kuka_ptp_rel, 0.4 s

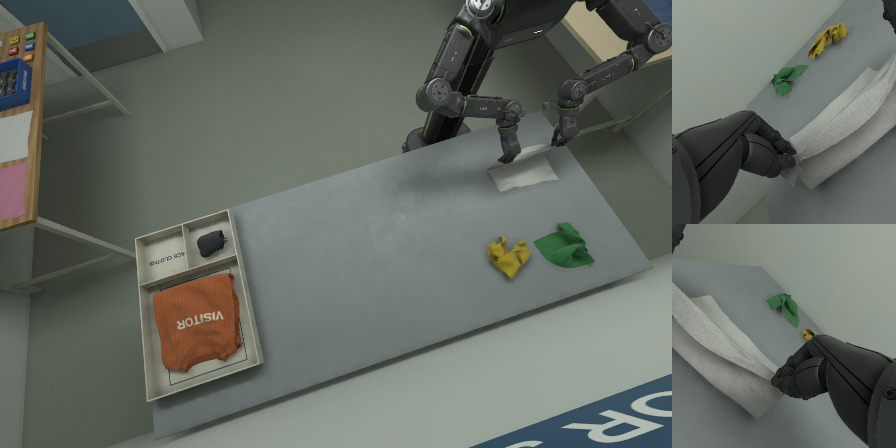R joints 65 47 -98 121 19 -69 85, 467 -126 103, 6 0 -100, 99 10 6, 0, tips 11 40 103, 18 36 103, 2 47 108, -10 39 103, -24 40 92. L joints 65 39 -98 119 19 -75 89, 464 82 104, 6 -1 -100, -100 8 -6, 0, tips 12 -34 104, 18 -43 106, 3 -42 105, -11 -38 102, -23 -40 92. Torso joints 796. Base. Camera 945 -894 1187, -35 3 -93, 28 96 -7

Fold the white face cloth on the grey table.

R: PTP_REL {A1 1.71, A2 -3.89, A3 1.37, A4 -10.19, A5 12.04, A6 3.33, A7 -6.65}
R: GRIP(0.1)
L: PTP_REL {A1 1.71, A2 -3.19, A3 1.68, A4 -11.39, A5 11.85, A6 6.82, A7 -9.32}
